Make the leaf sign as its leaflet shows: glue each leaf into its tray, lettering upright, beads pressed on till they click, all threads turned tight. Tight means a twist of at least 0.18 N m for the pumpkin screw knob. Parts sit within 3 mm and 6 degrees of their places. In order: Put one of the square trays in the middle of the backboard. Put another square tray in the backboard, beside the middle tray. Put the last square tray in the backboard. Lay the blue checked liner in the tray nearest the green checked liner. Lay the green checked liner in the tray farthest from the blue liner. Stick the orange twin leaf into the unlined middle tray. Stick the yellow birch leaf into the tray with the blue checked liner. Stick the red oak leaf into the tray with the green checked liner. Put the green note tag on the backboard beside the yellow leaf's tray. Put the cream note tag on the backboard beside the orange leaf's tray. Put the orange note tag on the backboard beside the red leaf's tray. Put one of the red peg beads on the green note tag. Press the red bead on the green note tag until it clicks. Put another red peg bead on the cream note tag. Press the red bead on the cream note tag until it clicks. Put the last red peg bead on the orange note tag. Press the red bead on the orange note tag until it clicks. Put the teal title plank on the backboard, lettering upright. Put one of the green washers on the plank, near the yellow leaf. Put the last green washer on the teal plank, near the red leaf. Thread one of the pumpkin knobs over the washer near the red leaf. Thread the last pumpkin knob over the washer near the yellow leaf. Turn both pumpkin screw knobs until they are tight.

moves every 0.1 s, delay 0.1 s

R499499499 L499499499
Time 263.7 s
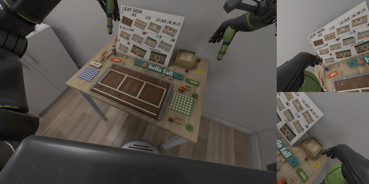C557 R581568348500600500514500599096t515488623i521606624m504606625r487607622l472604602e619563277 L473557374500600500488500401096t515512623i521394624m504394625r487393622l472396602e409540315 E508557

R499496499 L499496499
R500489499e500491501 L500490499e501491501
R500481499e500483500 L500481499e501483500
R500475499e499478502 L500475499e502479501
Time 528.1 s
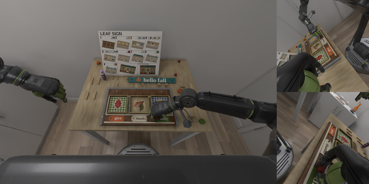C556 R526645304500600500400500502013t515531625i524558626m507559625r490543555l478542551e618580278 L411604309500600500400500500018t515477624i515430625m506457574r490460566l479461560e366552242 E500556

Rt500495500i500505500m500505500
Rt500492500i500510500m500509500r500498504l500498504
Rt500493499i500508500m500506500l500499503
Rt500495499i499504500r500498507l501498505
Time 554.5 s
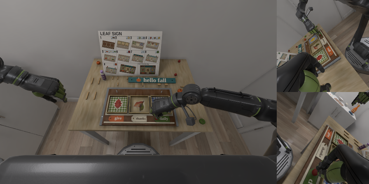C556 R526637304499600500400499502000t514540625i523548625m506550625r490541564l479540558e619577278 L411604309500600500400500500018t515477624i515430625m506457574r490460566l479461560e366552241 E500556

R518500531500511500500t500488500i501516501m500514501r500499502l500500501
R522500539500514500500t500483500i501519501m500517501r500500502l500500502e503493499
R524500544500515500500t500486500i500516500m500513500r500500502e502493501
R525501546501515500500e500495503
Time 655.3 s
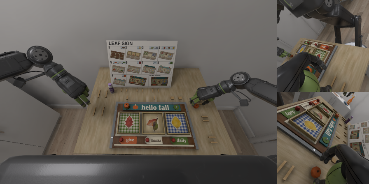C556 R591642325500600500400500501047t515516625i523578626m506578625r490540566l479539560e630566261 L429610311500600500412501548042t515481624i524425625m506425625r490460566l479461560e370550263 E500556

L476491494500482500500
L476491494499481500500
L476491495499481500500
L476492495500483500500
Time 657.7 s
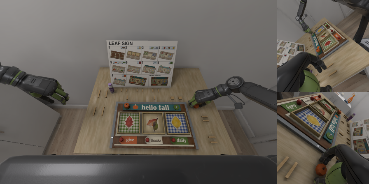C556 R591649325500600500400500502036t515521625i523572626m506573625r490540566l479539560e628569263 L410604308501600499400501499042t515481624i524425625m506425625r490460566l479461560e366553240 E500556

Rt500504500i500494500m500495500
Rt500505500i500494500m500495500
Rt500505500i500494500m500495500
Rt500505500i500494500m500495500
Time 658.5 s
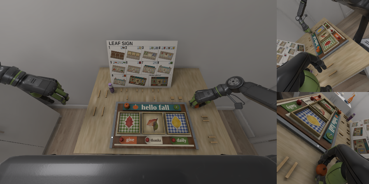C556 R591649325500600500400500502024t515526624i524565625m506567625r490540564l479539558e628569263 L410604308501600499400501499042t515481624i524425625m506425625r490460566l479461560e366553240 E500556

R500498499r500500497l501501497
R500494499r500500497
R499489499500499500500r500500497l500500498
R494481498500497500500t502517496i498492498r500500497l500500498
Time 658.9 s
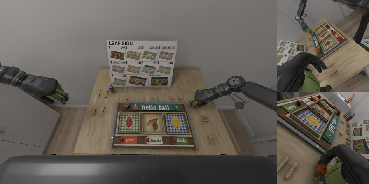C556 R591647325500600500400500501023t515527624i524564625m507567625r490540561l479540555e629569262 L410604308501600499400501499042t515481624i524425625m506425625r490460566l479461560e366553240 E500556

R487476498500494500500
R475481496500489500500r500501498l500501498
R464488495500484500500
R460492495500482500500
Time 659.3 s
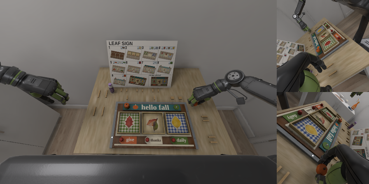C556 R581639324500600500401500485024t515527624i523564625m507567625r490541558l478540552e628568265 L410604308501600499400501499042t515481624i524425625m506425625r490460566l479461560e366553240 E500556

R460492495500482501500r500501498l500501499
R460492494500482501500e488505524
R462494494500483500500
R471499495500487500500t502516495r499502499
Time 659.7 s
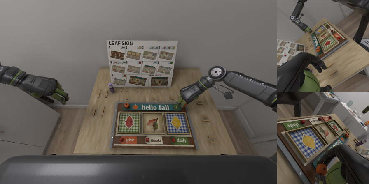C556 R563637322500600500409500459024t515527624i523564625m507567625r490541556l478541551e623571275 L410604308501600499400501499042t515481624i524425625m506425625r490460566l479461560e366553240 E500556

R482504496500492500500
R492504498
hold
R501500499
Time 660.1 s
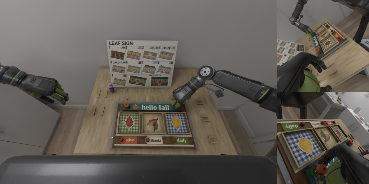C556 R558638321500600500412501452023t515527624i523565625m507567625r490543556l478542551e621573278 L410604308501600499400501499042t515481624i524425625m506425625r490460566l479461560e366553240 E500556

hold
hold
hold
R501501499
R502504498
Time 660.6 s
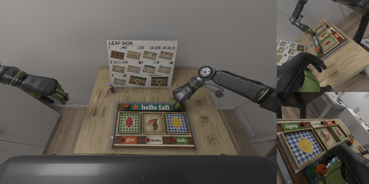C556 R558638321500600500412500452023t515527624i523565625m507567625r490543556l478542551e621573278 L410604308501600499400501499042t515481624i524425625m506425625r490460566l479461560e366553240 E500556

R502504498
R502503499
R501502499500499500500
R500502499
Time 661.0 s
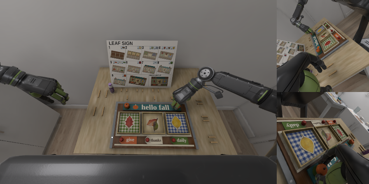C556 R559640321500600500412500452023t515527624i523565625m507567625r490543556l478542551e620574278 L410604308501600499400501499042t515481624i524425625m506425625r490460566l479461560e366553240 E500556

R500501499
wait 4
R501499499
hold
hold
R501500499
R501501499500501501500
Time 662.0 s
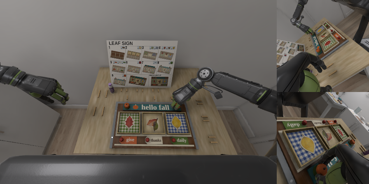C556 R559641321500600500412500452023t515527624i523565625m507567625r490543556l478542551e620574278 L410604308501600499400501499042t515481624i524425625m506425625r490460566l479461560e366553240 E500556

hold
hold
R501500498500522499500
R500500498499544499500
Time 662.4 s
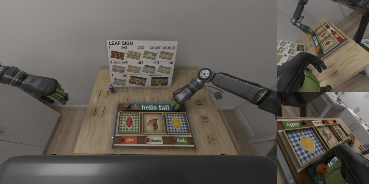C556 R559641321500600500410500456023t515527624i523564625m507567625r490543556l478542551e622573275 L410604308501600499400501499042t515481624i524425625m506425625r490460566l479461560e366553240 E500556

R501500498500548500500t503516496
R501500499500546500500
R501500499500541500500
R501500499501535500500
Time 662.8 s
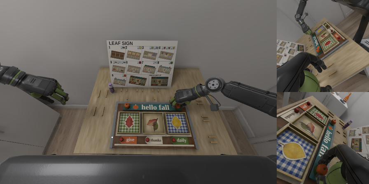C556 R559641321500600499403501525023t515528624i523565625m507567625r490543556l478542551e629569263 L410604308501600500400501499042t515481624i524425625m506425625r490460566l479461560e366553240 E500556

R501500499500532500500
R501500498500531500500
R501500498500531500500
R501500498500531500500
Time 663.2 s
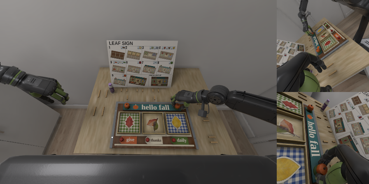C556 R558641320500600499426500567023t516528624i524565625m507567625r490543556l478542551e631568258 L410604308501600499400501499042t515481624i524425625m506425625r490460566l479461560e366553240 E500556

R500500499500531499500
R500500499500536499500
R500500500500543500500
R500500500500547500500e485530517
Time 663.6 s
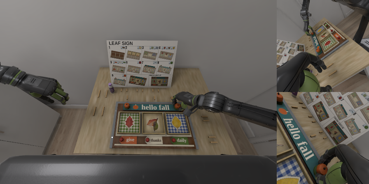C556 R558641321500600499469501595023t516528624i524565625m507567625r490543556l478542551e628575259 L410604308501600499400501499042t515481624i524425625m506425625r490460566l479461560e366553240 E500556

R500500500500551499500
R500500500500552499500
R500500500500553499500e462542530
R500500500499541499500
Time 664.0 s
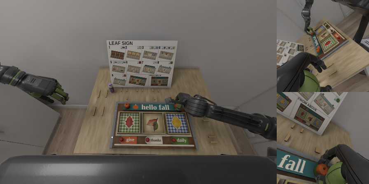C556 R558641321499600500544500590023t516528624i524565625m507567625r490543556l478542551e616592270 L410604308501600499400501499042t515481624i524425625m506425625r490460566l479461560e366552240 E500556

R500500499499520499500
hold
hold
Rt502512497i499493498m499493498 L509501500500493500500
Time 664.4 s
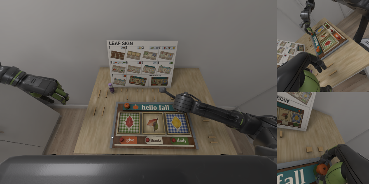C556 R558642321500600500567500575023t516528624i523565625m507567625r490543556l478542551e612596273 L410604308501600499400501499042t515481624i524425625m506425625r490460566l479461560e366553240 E500556

Rt500504499i500498499m500498499 L517505502500487500500
Rt500499500i500501500m500501500 L521507502500484500500
Rt500497500i500503500m500503500 L523507502500482500500
Rt500495500i500505500m500505500 L524507502501481500500
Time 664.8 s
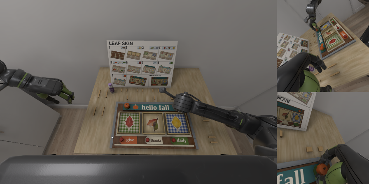C556 R558642321500600500566500575026t516526624i524566625m506569625r490543556l478542551e612596273 L417607309501600499402501480042t515481624i524425625m506425625r490460566l479461560e366553238 E500556

R500499499500496500500t500492500i500510500m500508500r500498504l500499502 L523507503501481500500
R501499500500479500500t499494500i500507500m500505500r500499504l501498505 L521506503500483500500
R502499500501461501500m500501500r500498507l500499503 L520506503500484500500
R502499499501452501500r500500504l500500502 L521506503501483501500
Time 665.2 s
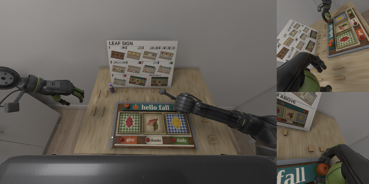C556 R558642321500600499549501587041t515519624i524575625m506576625r490541560l478540555e619589268 L426611311501600500411501454042t515481624i524425625m506425625r490460566l479461560e366553239 E500556

R502498498500450501500r500501503l500500502 L523506503501482501500
R502498498500451501500r500500502 L523507504500482500500
R501499499501453501500r500500502 L522507504500482499500
R501499500501458501500l501500502e511468494 L519506504500484500500
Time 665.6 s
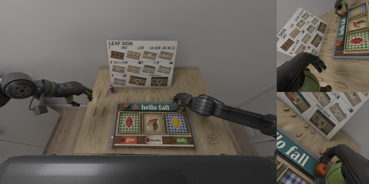C556 R558642321501600498477502597041t515519624i524575625m506575625r490541564l478540557e628574259 L436614313500600500427500432042t515481624i524425625m506425625r490460566l479461560e366553245 E500556

R501498500501464501500r500499501e507470503 L516505504500487500500
R502497501501467501500r500499501 L514505505501488500500
R502498501500469501500l500499501e501482509 L512504505501489500500e503497521
R502498500500471501500 L510502506500490500500
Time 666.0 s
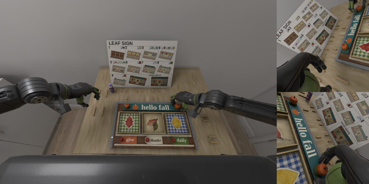C556 R558642321501600499429501571041t515519624i524575625m506575625r490540566l479540559e630564261 L443617315500600500442500419042t515481624i524425625m506425625r490460566l479461560e368553254 E500556

R501498501501472501500 L509502507500492500500
R500500500500470501500 L510504507500491500500
R500499500500466500500 L513504509500489500500
R500498500500464500500 L516505510500487500500
